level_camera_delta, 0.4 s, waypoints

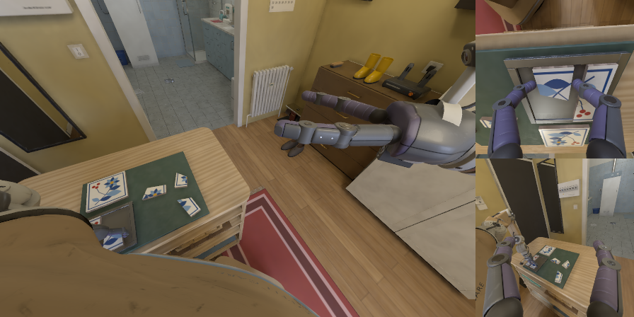R 89 114 189, -88 8 47, 48 20 85, 126, tips 0 -74 146, 0 74 147. L -426 614 147, -6 99 14, -89 1 -46, 60, tips 0 38 146, 0 -39 147. Base. Camera 648, 2 75 66, 100 -2 0

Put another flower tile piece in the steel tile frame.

R500500500 L502496501495500509501t500500500i500501500
